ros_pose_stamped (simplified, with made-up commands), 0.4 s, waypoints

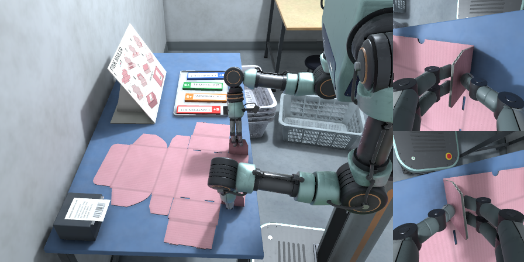R 331 -120 61, -15 45 -88, 9 89 44, 7, tips 0 -13 146, 12 11 147, -12 12 147. L 332 129 62, -10 -46 -89, -4 89 -45, 7, tips 0 11 146, 12 -13 147, -12 -13 147. Base. Camera 312 783 877, 14 -75 -65, -99 -17 -2
right_pose: {position: {x: 0.3307, y: -0.1203, z: 0.0610}, orientation: {x: -0.025, y: -0.969, z: -0.231, w: 0.083}}
right_gripper: {position: 0.0070}
right_thumb: {thumb_x: 0.0000, thumb_y: -0.0128, thumb_z: 0.1456}
right_index: {index_x: 0.0115, index_y: 0.0112, index_z: 0.1466}
right_middle: {middle_x: -0.0115, middle_y: 0.0115, middle_z: 0.1468}
left_pose: {position: {x: 0.3318, y: 0.1293, z: 0.0620}, orientation: {x: 0.007, y: -0.971, z: 0.234, w: 0.051}}
left_gripper: {position: 0.0067}
left_thumb: {thumb_x: 0.0000, thumb_y: 0.0112, thumb_z: 0.1458}
left_index: {index_x: 0.0115, index_y: -0.0127, index_z: 0.1466}
left_middle: {middle_x: -0.0115, middle_y: -0.0127, middle_z: 0.1468}
base: {forward: 0.0000, left: 0.0000, turn_left: 0.000}

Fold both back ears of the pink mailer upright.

right_pose: {position: {x: 0.3305, y: -0.1204, z: 0.0611}, orientation: {x: -0.025, y: -0.969, z: -0.231, w: 0.083}}
right_gripper: {position: 0.0248}
right_thumb: {thumb_x: 0.0000, thumb_y: -0.0210, thumb_z: 0.1455}
right_index: {index_x: 0.0115, index_y: 0.0204, index_z: 0.1465}
right_middle: {middle_x: -0.0115, middle_y: 0.0208, middle_z: 0.1468}
left_pose: {position: {x: 0.3317, y: 0.1293, z: 0.0620}, orientation: {x: 0.007, y: -0.971, z: 0.234, w: 0.051}}
left_gripper: {position: 0.0249}
left_thumb: {thumb_x: 0.0000, thumb_y: 0.0214, thumb_z: 0.1458}
left_index: {index_x: 0.0115, index_y: -0.0206, index_z: 0.1466}
left_middle: {middle_x: -0.0115, middle_y: -0.0207, middle_z: 0.1467}
base: {forward: 0.0000, left: -0.0001, turn_left: 0.000}
